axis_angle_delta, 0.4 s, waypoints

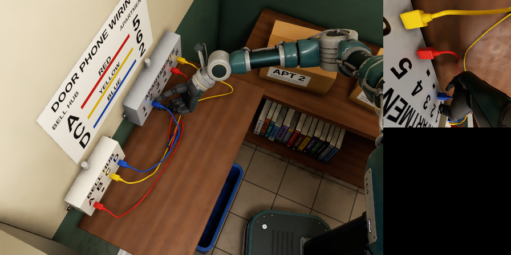R 585 -314 109, 88 47 -7, -9 3 -100, 21, tips 15 22 124, 15 73 125, 6 44 70, -10 41 61, -22 40 56. Base. Camera 413 198 1112, 6 -40 -91, -99 -13 -1

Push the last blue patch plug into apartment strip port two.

position: -1.6 -0.7 0.1; rotation: -0.15 -0.99 -0.01 0.1; gripper: 2.2; thumb: 0.0 -0.1 0.0; index: 0.0 0.0 0.0; middle: -0.1 0.0 0.3; ring: 0.0 0.0 0.3; little: 0.0 0.0 0.2
base: 0.0 0.0 0.0
